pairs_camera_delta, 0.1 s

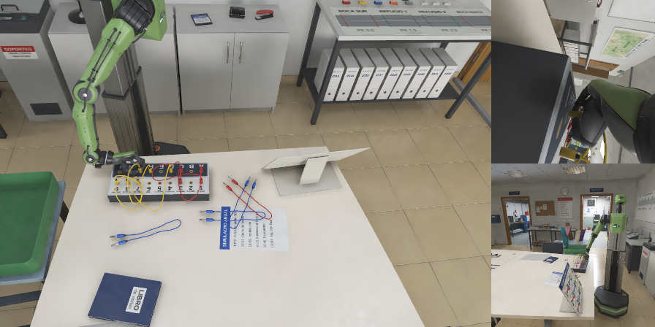R -473 38 1589, 71 70 6, 59 -64 50, 2, tips 12 35 105, 18 59 108, 6 45 63, -10 43 56. Base. Camera 1358, 8 -63 -77

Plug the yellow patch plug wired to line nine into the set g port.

position x=+1 y=+0 z=-1 rotation rx=+0.0 ry=+0.0 rz=-0.1 grip=+5 thumb thumb_x=+1 thumb_y=-5 thumb_z=+1 index index_x=+0 index_y=+2 index_z=+0 middle middle_x=+0 middle_y=+0 middle_z=+0 ring ring_x=+0 ring_y=+0 ring_z=+0 | base forward=+0 left=+0 turn_left=+0.0
